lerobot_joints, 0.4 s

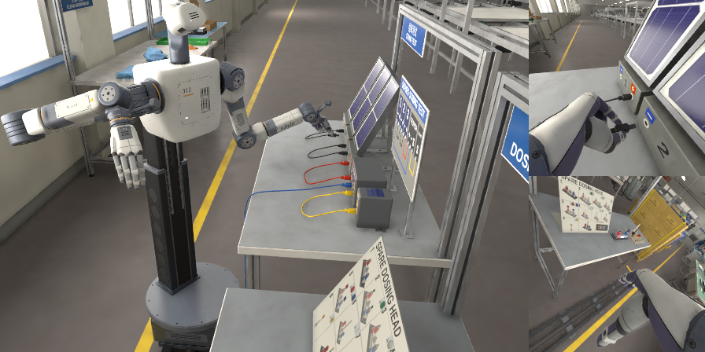R joints 107 104 -83 139 73 -89 57, 363 -422 325, 0 0 -100, 91 -42 0, 96, tips 15 -12 123, 21 106 124, 4 106 125, -13 107 122, -28 104 102. L joints -11 20 62 98 -8 -66 87, 229 777 66, 49 38 -79, 61 -79 0, 3, tips 15 -33 124, 16 -57 125, 7 -45 63, -10 -41 56, -22 -41 52. Torso joints 780. Base. Camera 1333 -986 863, -59 67 -45, 75 66 0
{"right_j1.pos": 107.1, "right_j2.pos": 103.8, "right_j3.pos": -83.3, "right_j4.pos": 138.8, "right_j5.pos": 73.3, "right_j6.pos": -89.0, "right_j7.pos": 57.2, "right_grip.pos": 100, "right_thumb_x.pos": 14.9, "right_thumb_y.pos": -12.0, "right_thumb_z.pos": 123.1, "right_index_x.pos": 21.1, "right_index_y.pos": 105.7, "right_index_z.pos": 124.2, "right_middle_x.pos": 4.0, "right_middle_y.pos": 106.3, "right_middle_z.pos": 125.3, "right_ring_x.pos": -12.5, "right_ring_y.pos": 106.7, "right_ring_z.pos": 121.6, "right_little_x.pos": -28.1, "right_little_y.pos": 104.4, "right_little_z.pos": 102.2, "left_j1.pos": -11.0, "left_j2.pos": 19.8, "left_j3.pos": 62.0, "left_j4.pos": 98.3, "left_j5.pos": -7.6, "left_j6.pos": -66.4, "left_j7.pos": 86.8, "left_grip.pos": 3, "left_thumb_x.pos": 14.9, "left_thumb_y.pos": -32.9, "left_thumb_z.pos": 123.8, "left_index_x.pos": 15.9, "left_index_y.pos": -57.2, "left_index_z.pos": 125.1, "left_middle_x.pos": 6.9, "left_middle_y.pos": -45.0, "left_middle_z.pos": 62.8, "left_ring_x.pos": -9.9, "left_ring_y.pos": -41.5, "left_ring_z.pos": 56.5, "left_little_x.pos": -21.5, "left_little_y.pos": -41.4, "left_little_z.pos": 51.5, "t1.pos": 780.4, "forward.pos": 0.0, "left.pos": 0.0, "turn_left.pos": 0.0}

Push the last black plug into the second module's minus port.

{"right_j1.pos": 107.1, "right_j2.pos": 103.7, "right_j3.pos": -83.2, "right_j4.pos": 138.8, "right_j5.pos": 73.3, "right_j6.pos": -89.1, "right_j7.pos": 57.2, "right_grip.pos": 100, "right_thumb_x.pos": 14.9, "right_thumb_y.pos": -12.0, "right_thumb_z.pos": 123.1, "right_index_x.pos": 21.1, "right_index_y.pos": 105.6, "right_index_z.pos": 124.3, "right_middle_x.pos": 3.9, "right_middle_y.pos": 106.3, "right_middle_z.pos": 125.3, "right_ring_x.pos": -12.6, "right_ring_y.pos": 106.7, "right_ring_z.pos": 121.6, "right_little_x.pos": -28.1, "right_little_y.pos": 104.4, "right_little_z.pos": 102.2, "left_j1.pos": -8.5, "left_j2.pos": 21.6, "left_j3.pos": 60.6, "left_j4.pos": 94.4, "left_j5.pos": -9.4, "left_j6.pos": -65.2, "left_j7.pos": 87.5, "left_grip.pos": 0, "left_thumb_x.pos": 18.3, "left_thumb_y.pos": -61.8, "left_thumb_z.pos": 111.0, "left_index_x.pos": 22.0, "left_index_y.pos": -28.9, "left_index_z.pos": 110.5, "left_middle_x.pos": 6.8, "left_middle_y.pos": -44.9, "left_middle_z.pos": 62.7, "left_ring_x.pos": -10.3, "left_ring_y.pos": -42.8, "left_ring_z.pos": 55.7, "left_little_x.pos": -21.0, "left_little_y.pos": -41.0, "left_little_z.pos": 51.9, "t1.pos": 780.5, "forward.pos": 0.0, "left.pos": 0.0, "turn_left.pos": 0.0}
